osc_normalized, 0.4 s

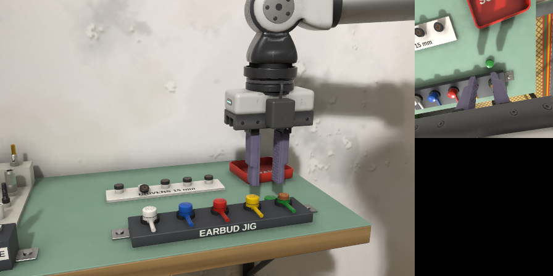R 631 7 49, 0 0 -100, -25 -97 0, 27. Camera 224 342 240, 83 -49 -25, -51 -86 0

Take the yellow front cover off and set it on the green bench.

[-0.086, 0.184, -0.041, 0.000, 0.000, 0.000, 0.52]
